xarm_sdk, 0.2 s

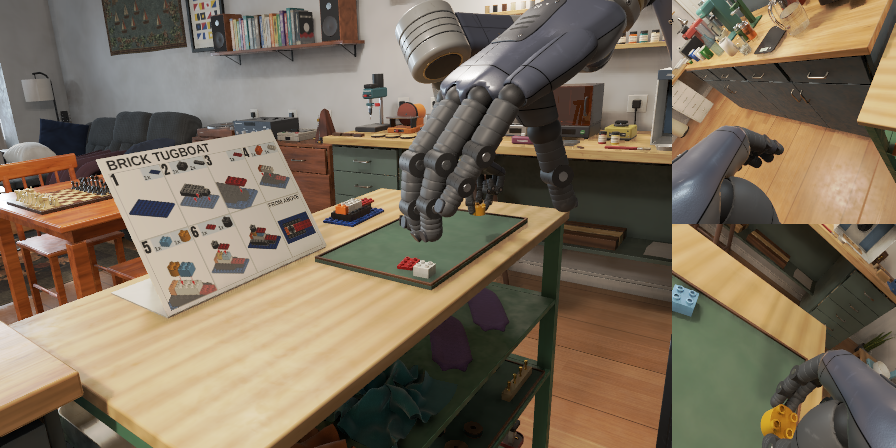R 134 -436 73, 0 0 -100, -87 -50 0, 25, tips 15 26 125, 24 64 125, 6 67 125, -10 41 61, -21 40 55. L 535 285 295, 0 0 -100, -100 0 0, 96, tips 15 12 123, 21 -106 124, 4 -106 125, -13 -107 122, -28 -104 102. Base. Camera 731 606 396, -23 -93 -29, -96 26 -6
right.set_servo_cartesian([133.8, -436.0, 72.8, 179.9, -0.1, -60.2])
right.set_gripper_position(220)
right.move_thumb(15.3, 25.8, 124.6)
right.move_index(23.9, 64.3, 125.4)
right.move_middle(6.2, 66.9, 125.5)
right.move_ring(-9.5, 40.7, 61.0)
right.move_little(-20.6, 39.6, 55.4)
left.set_servo_cartesian([535.2, 285.2, 295.3, 179.9, -0.1, -90.0])
left.set_gripper_position(850)
left.move_thumb(15.0, 12.0, 123.1)
left.move_index(21.1, -105.7, 124.2)
left.move_middle(4.0, -106.2, 125.3)
left.move_ring(-12.5, -106.9, 121.5)
left.move_little(-28.1, -104.4, 102.2)
base.move(0.0, 0.0, 0.0)

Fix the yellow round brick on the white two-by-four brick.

right.set_servo_cartesian([136.0, -439.4, 75.4, 179.8, -0.2, -60.2])
right.set_gripper_position(85)
right.move_thumb(15.3, 36.8, 121.5)
right.move_index(23.5, 59.9, 123.9)
right.move_middle(6.5, 60.9, 123.6)
right.move_ring(-9.5, 40.6, 58.0)
right.move_little(-20.5, 39.6, 53.4)
left.set_servo_cartesian([535.4, 284.9, 295.4, 179.9, -0.1, -90.0])
